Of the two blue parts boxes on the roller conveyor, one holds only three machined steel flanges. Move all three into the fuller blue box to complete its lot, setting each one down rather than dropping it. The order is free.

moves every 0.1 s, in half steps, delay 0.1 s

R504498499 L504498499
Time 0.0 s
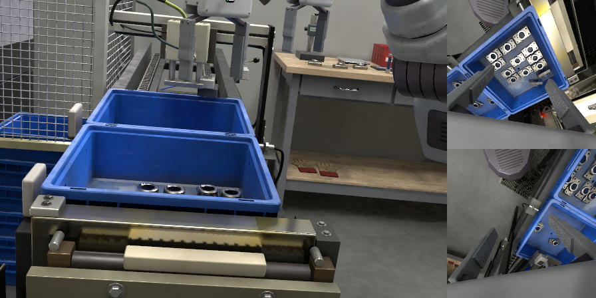C517 R546529542500600500429500429104e606457557 L498536461500600500429500429104e529457408

hold
L502498500502502500500
R504500501 L501500498504506499500
L499500496508508498500
L499500494512512497500e503512477
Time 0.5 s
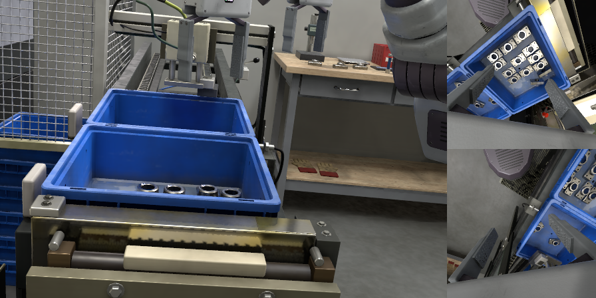C517 R546529542500600500429500429104e606457557 L498536461501600502428502430104e529458407

L499500494516518498500
L499502494518522498500e506520466
L497504497522524499500
L495506497525528500500e504532456
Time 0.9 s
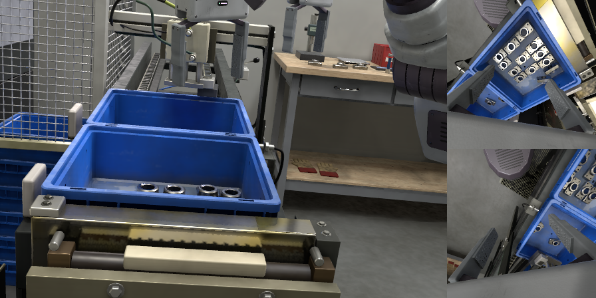C517 R546529542500600500429500429104e606458557 L496537460504599513420511442104e530462400

L496508499529534501500e503538452
L495508503533538502500e503544452
L496510509536542506500e498556449
L495510514540546511500e495562452
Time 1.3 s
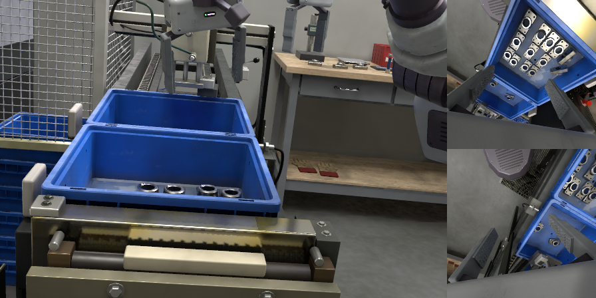C517 R546529542500600500429500429104e606458557 L495539460509594533408520467104e531470390

L497512521545550516500e493570454
L497512530548554519500e488578460
L499510537551556523500e482584467
L501508547555558530500
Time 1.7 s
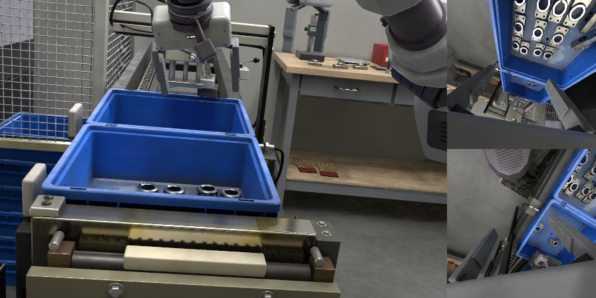C517 R546529542500600500429500429104e606458557 L493542465516581557401513509104e530484380

L503504557556558536500
L508500566557558542500e467588498
L511496573561558547500e461590509
L516490583564560552500e454586521
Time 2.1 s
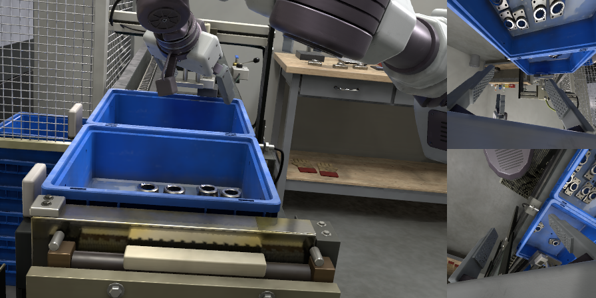C517 R546529542500600500429500429104e606457557 L493543475524561575411482543104e526501376

L521484588565558556500e451574534
L527476594566556560500e446564548
L533474593562550561500e448554556
R504498499 L533478593555544559500e446544565
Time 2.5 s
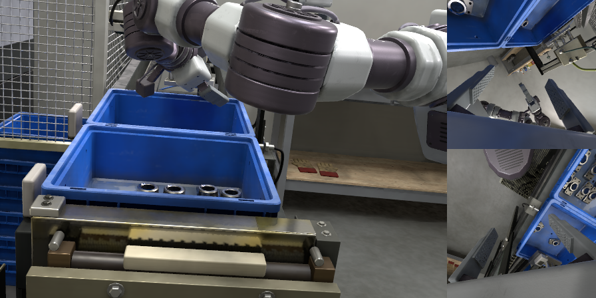C517 R546529542500600500429500429104e606458557 L498539495541534584457425551104e516517383

L526492584541534550500e450522566
L523504579522528542500e452500573
L517516570509522537500e454488573
L515520564501518537500e462478573
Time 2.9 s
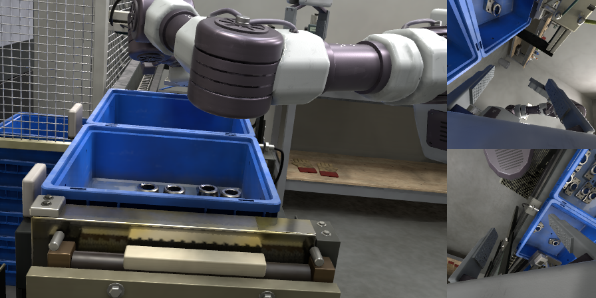C517 R546529542500600500429500429104e606457557 L502539513552529581497407536104e505522397

L512518559497518540500e464468572
L508514551496518542500e472456571
L502514543492518545500e478446569
L495512532488516544500e484438563
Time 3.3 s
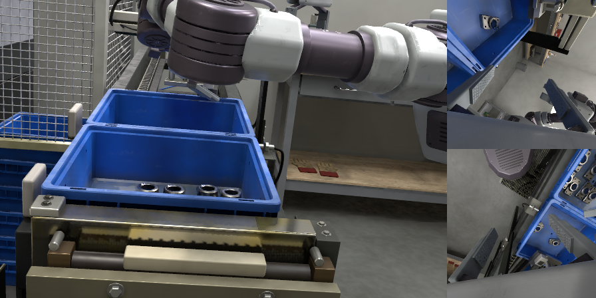C517 R546529542500600500429500429104e606458557 L504543524551545573528411535104e498515411

L487510522486512545500e493430557
L476506512482510543500e500424551
L467502502480506544500e507422548
L459496493480504544500e512424542
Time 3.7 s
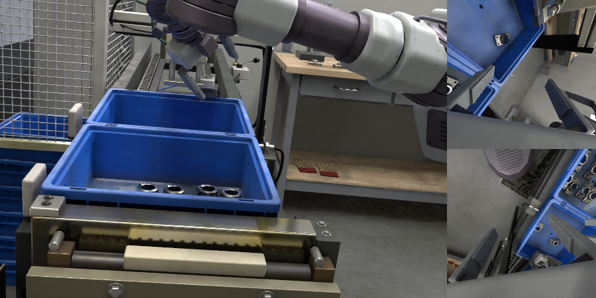C517 R546529542500600500429500429104e606457557 L500545528540567563557428540104e496502422

L455488486479502542500e517426537
L451482477479500540500e521428534
L449478469476496539500e525430529
L445474460473490535500e527432528
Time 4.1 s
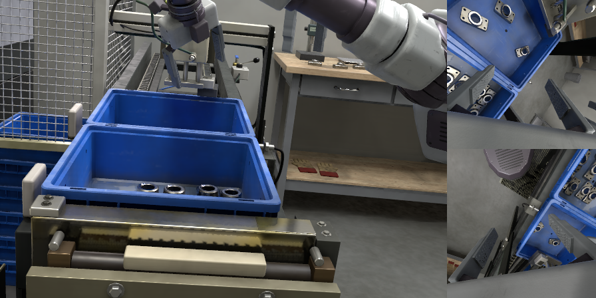C517 R546529542500600500429500429104e606457557 L490543525518584551575455548104e500487429

L443472452470480530500e528438530
L444472446469472526500e527446528
L454474445473468523500
L466476453478470518500
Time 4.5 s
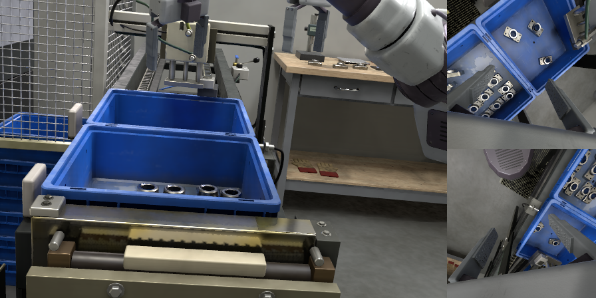C517 R546529542500600500429500429104e606457557 L477537515494594534573481565104e506474433

L476478460482476512500
L482482467488480509500
L491488478491486506500
L497492486495490505500
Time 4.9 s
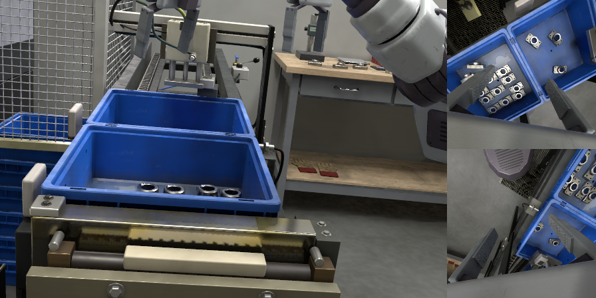C517 R546529542500600500429500429104e606457557 L472533507481596521563495578104e509468436

L501496494497496503500
hold
hold
hold
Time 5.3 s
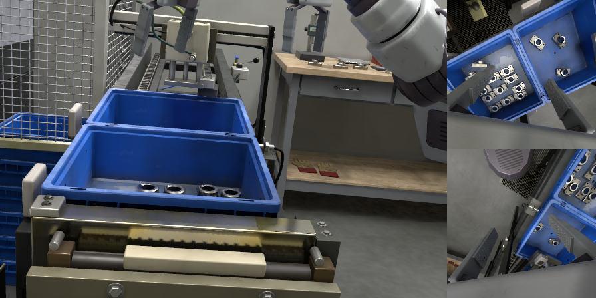C517 R546529542500600500429500429104e606457557 L471533506479596519561498580104e510467437

hold
hold
L506496501
hold
L506496501
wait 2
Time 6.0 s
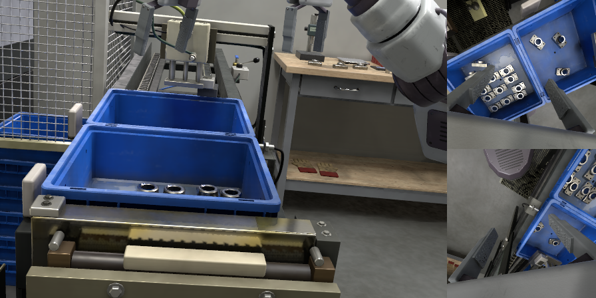C517 R546529542500600500429500429104e606457557 L472532506479596519561498579104e510467437

L501510514500498500460
L497526530500496500460
L489546548500492500460
L482558560502488500460
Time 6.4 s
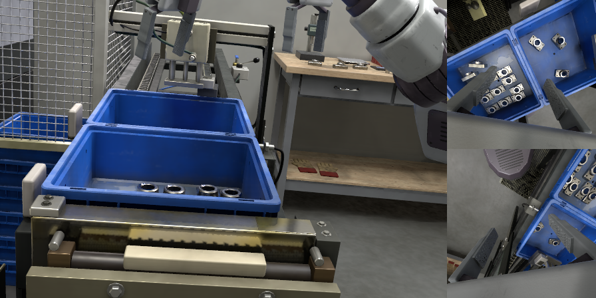C517 R546529542500600500429500429104e606457557 L471536509479596518559498581091e509468440

L479566565502484500500
L477570565500482500500
L477572565500482500500
L476574563500482500500
